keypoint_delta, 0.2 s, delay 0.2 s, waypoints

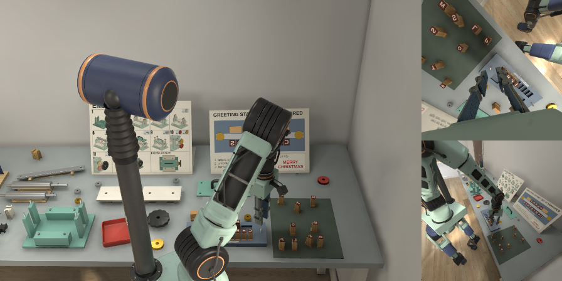R 125 1111 1130, -1 100 1, -57 0 -82, 26. Base. Camera 2015, -2 58 82, 100 4 0

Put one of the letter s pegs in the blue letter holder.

R609501512522499471484499528 B499500500
